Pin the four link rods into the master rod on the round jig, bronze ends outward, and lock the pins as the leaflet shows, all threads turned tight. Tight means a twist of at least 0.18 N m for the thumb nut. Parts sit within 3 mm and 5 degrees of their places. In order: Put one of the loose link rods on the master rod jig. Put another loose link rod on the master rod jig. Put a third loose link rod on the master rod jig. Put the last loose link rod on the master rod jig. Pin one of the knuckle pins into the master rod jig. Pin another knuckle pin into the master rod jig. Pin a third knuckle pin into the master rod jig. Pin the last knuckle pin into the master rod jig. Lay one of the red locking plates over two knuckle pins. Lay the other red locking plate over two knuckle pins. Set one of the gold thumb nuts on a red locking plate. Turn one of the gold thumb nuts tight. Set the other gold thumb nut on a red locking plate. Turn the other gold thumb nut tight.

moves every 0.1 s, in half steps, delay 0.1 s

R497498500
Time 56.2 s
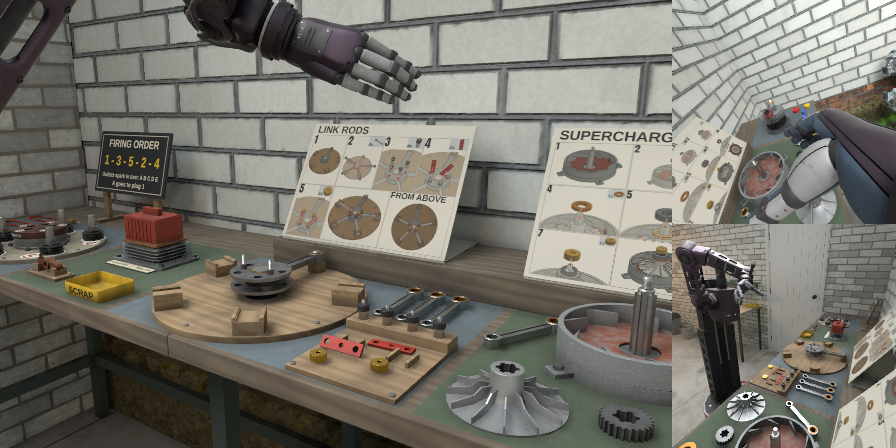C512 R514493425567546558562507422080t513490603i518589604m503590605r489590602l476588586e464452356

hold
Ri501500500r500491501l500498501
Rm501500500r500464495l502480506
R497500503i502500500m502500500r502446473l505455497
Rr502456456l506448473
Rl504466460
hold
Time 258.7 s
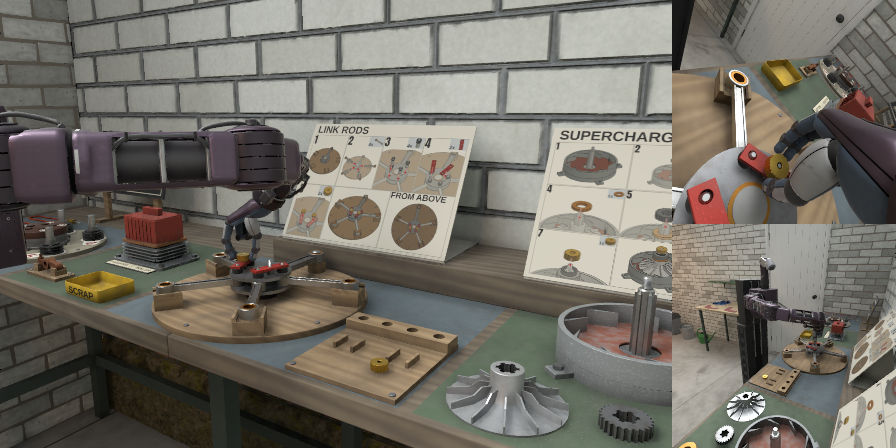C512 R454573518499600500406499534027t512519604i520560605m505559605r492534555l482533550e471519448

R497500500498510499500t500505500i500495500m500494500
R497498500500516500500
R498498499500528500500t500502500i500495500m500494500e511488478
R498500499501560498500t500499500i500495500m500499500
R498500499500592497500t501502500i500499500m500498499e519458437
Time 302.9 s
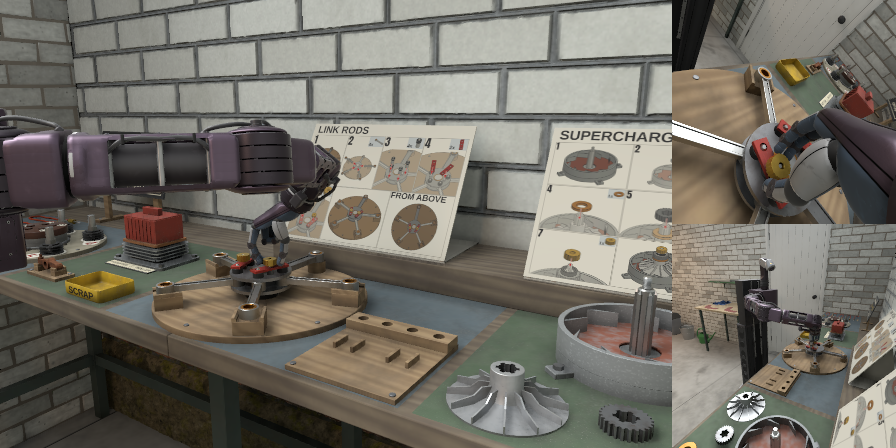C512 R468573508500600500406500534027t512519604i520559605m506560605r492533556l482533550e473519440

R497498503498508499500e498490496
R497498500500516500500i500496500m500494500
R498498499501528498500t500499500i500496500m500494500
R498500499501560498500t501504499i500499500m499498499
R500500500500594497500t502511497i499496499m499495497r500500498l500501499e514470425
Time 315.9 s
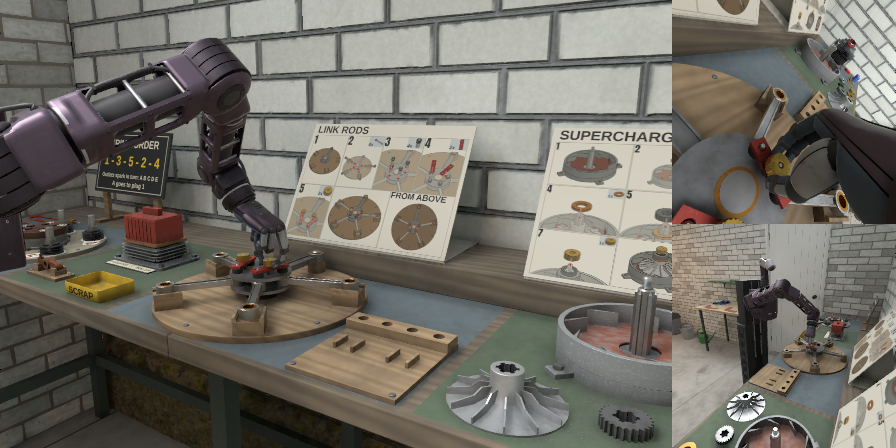C512 R468574508500600500588500452017t511524604i520554605m505554605r491535548l482534543e455491464

hold
hold
R499498502499494502500t504513496i499495498m500493497r500501499
R499498502499482502500t501505499i500498499m500498499r500501500
R499498502500446500500t500499500i500501500m500501500r500499500
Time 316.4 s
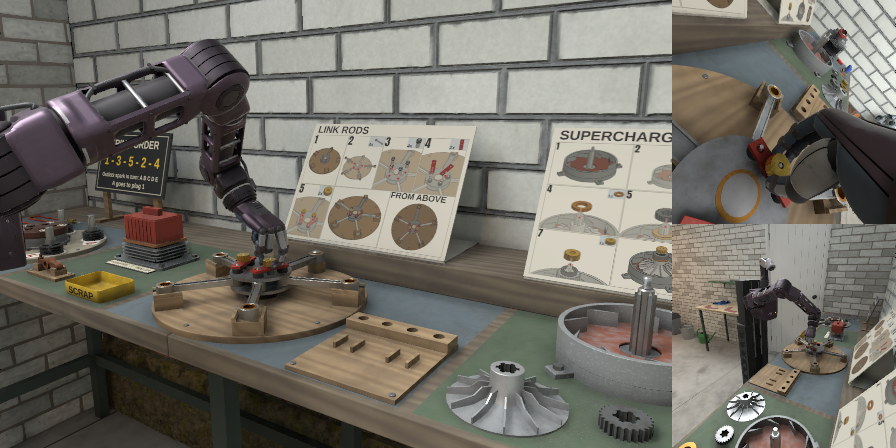C512 R468574508500600500588500452018t511523604i520554605m505553605r491536547l482535543e455492465

R499498502500408500500t500497500i500503500m500503500r500499500e518470455
R496500499499382502500t500496500i500505500m500505500e537478429
R494500498499374502500e565516403
R496498499500374500500t500499500m500503500r500500501l500500501e585556376
R498498499500376500500r500498502l500500502e583584366
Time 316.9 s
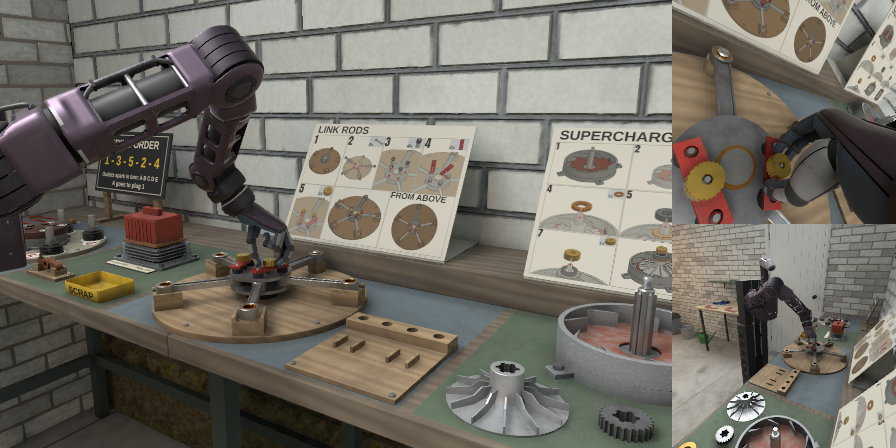C512 R468574508499600499592501540028t512518605i520559605m505559606r492535548l482535543e466492446

R501498498501378498500r500499505l500499503e562580372
R501500498501378498500l500500502
R500500500503396500500l500500501
R499498502502416501500t500499500l500500501
R499498502500432503500r500500502
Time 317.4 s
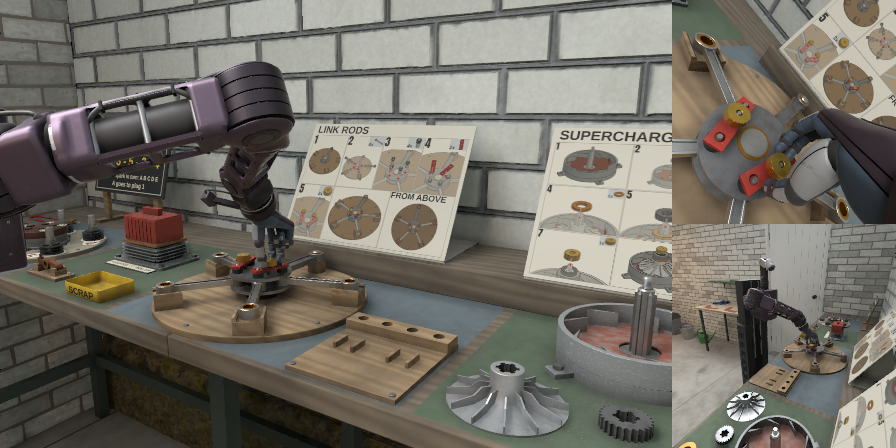C512 R468574508500600499531500595027t512519604i520559605m505559605r492534552l482534546e474501427

R502498501500434500500t501500500l500500501
R502498501501434498500l500500501
R500498503501432498500r500500502l500500501
R497500500500432500500l500500501
R497500500500420500500l501499503
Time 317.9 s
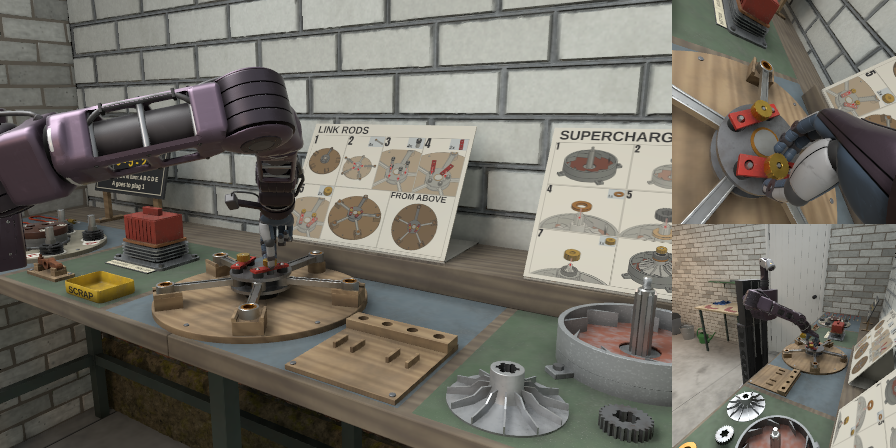C512 R468574508500600499472501596028t513519605i520559605m505559605r492533555l481534548e475506425

R496500499500402500500
R496500499500386500500l500500501e496558563
R496500502500376500500l500500501
R496498502502398501500
R494498500502440501500l501499500
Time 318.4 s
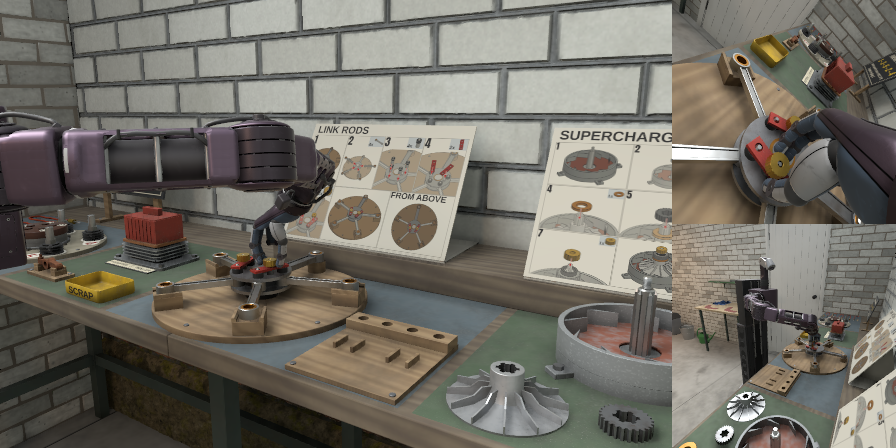C512 R468574508500600500413500549028t513519605i520559605m505559605r492534556l482533550e475517434

R497498497
hold
hold
R500500500498504499500t500505500i500496500m500495500e501492498
R500500500498510499500
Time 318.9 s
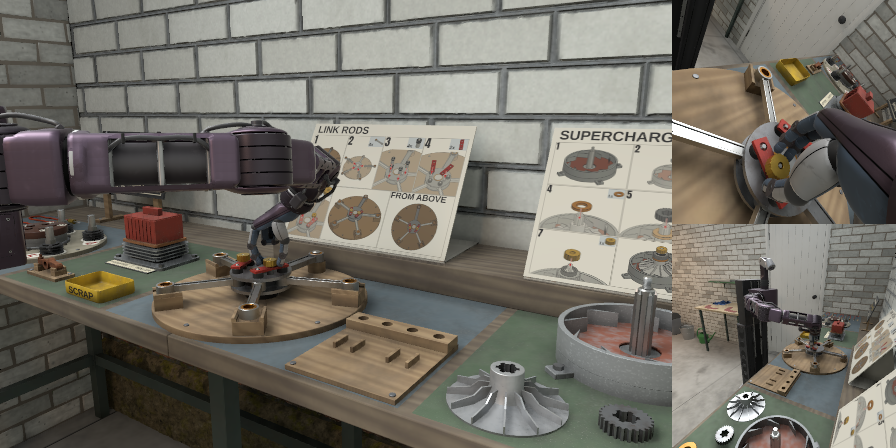C512 R468574508500600500406500534026t513520605i520559605m505559606r492533556l482532550e473519441

R498498499500516500500t500505500i500496500m500495500
R498498499500528500500t500505500i500496500m500494500
R497498500501560498500t501504499i499499500m500497499
R498498499500594497500t502510497i499496499m500494497r500500498l500501499e515472426
R498498499500610500500t502517495i498493498m500492496l500500498
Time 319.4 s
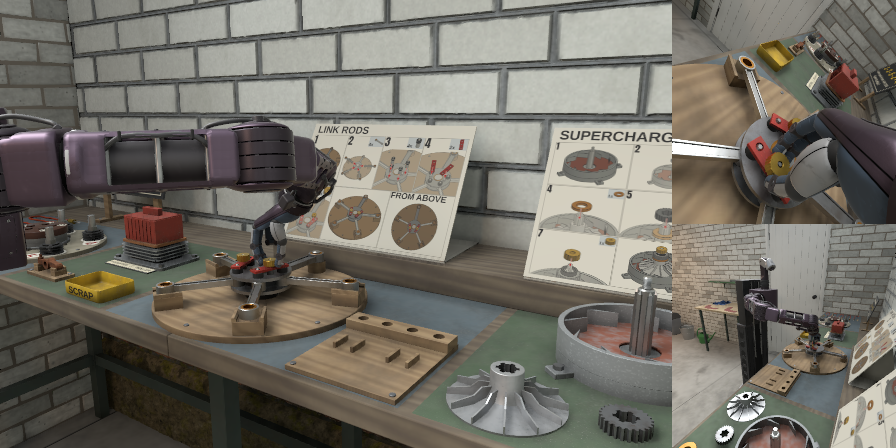C512 R468574508501600499425501566019t512523605i520556605m505555606r492533555l482533550e476517431

R498498499500610500500t502517494i499492497m500491496r500500497e501434446
R497498500503598500500t502517495i499490497m500490496l501500498
R497498500503582500500r500500498l501500498
R494498500502572501500r500500498e486438507
R494498500499570502500r500500498l500500498e495474503
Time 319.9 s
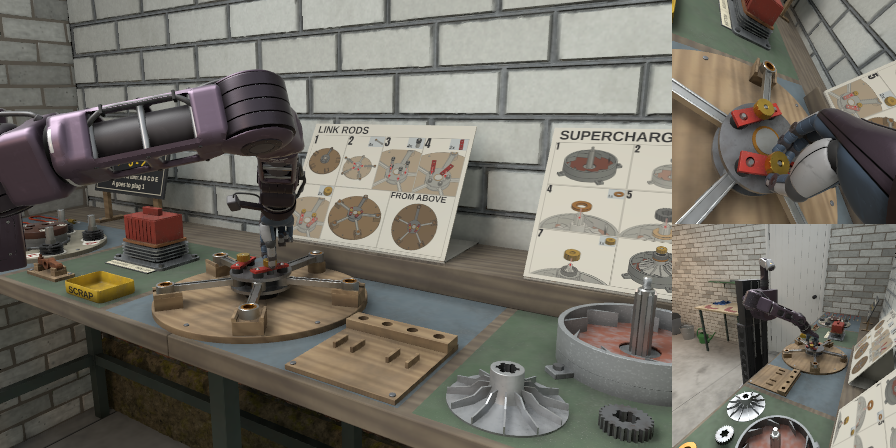C512 R468574508501600500491500600017t512525604i520555605m505554605r492533552l483533547e474501425

R494498500499578502500e505520494
R497498500500588500500t504517494r500500498l500500498
R497498500501600498500
R499498502501610498500
R497498503501620498500r500501498l500501499e486500578
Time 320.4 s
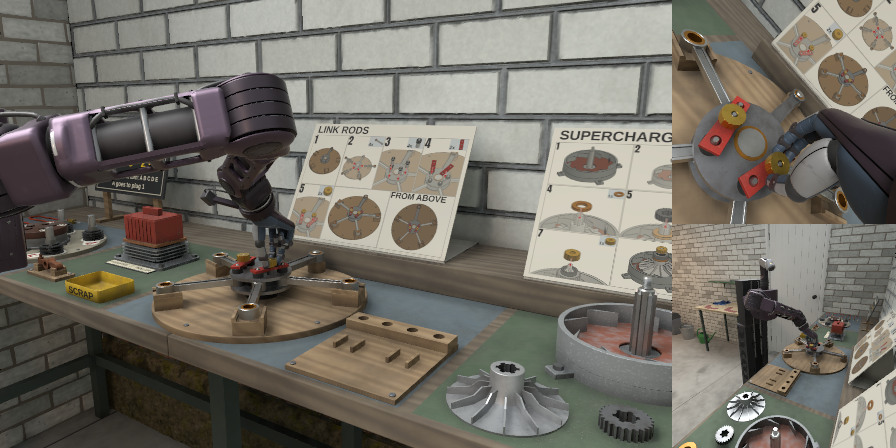C512 R468574508500600499560501580017t512525604i520555605m505554605r492533549l482533544e475505429

R497498503500624500500e467468606
R497498503498624499500e446436622
R499498502498624499500e426426626
R499498502497624497500t505518494r500501499l500501499e412432622
R500498500498624499500e419462604
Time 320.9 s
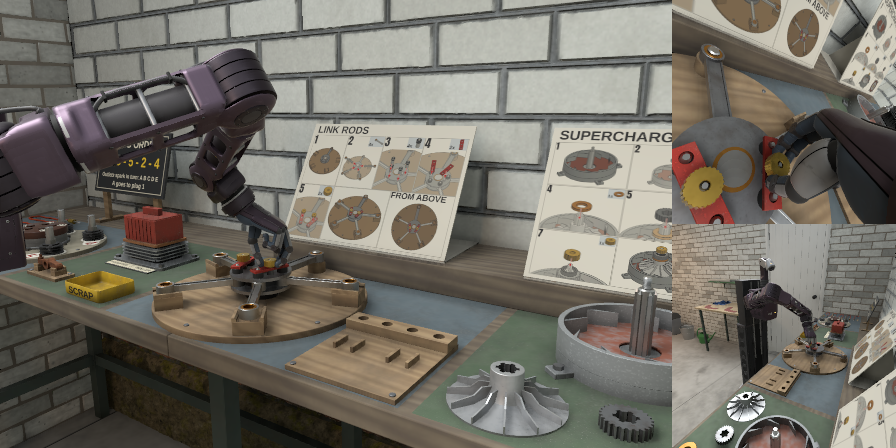C512 R468574508499600500600501504017t511524604i520554605m505553605r492534548l482534544e466496450

R499496502498600499500e442490574
R499496502498560499500
R499498502t505519494i498493498r499501500
hold
hold
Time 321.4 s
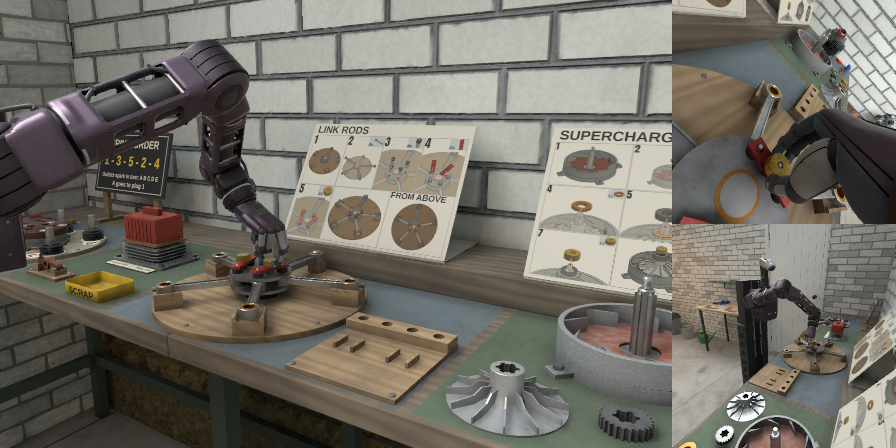C512 R468574508500600500587500450017t512523604i520554605m505553605r491535547l482535543e455492465

R499498502500494500500t502510498i500496499m500496499
R499498502500482500500t499500500i501500500m501500500r501499500
R500498500499446502500t500498500i501502500m500502500
R500498500499408502500t500496500i500504500m500504500e521470454
R497500500499384502500i500504500m500504500e538480430
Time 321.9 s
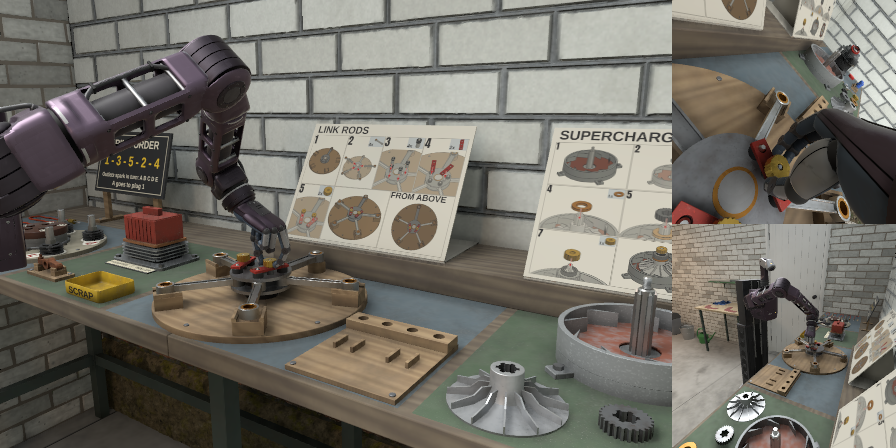C512 R469574508500600500598500480023t512520605i520556605m505555605r492535547l482535543e457489460

R496500499499378502500i500502500e565516403
R494500500500376500500m500503500r500500501l500500501e584556377
R497500500502374501500l500500502e583582363
R497498500502376501500i500501500r500499502l500499503e561576373
R500500500500380500500l500500502
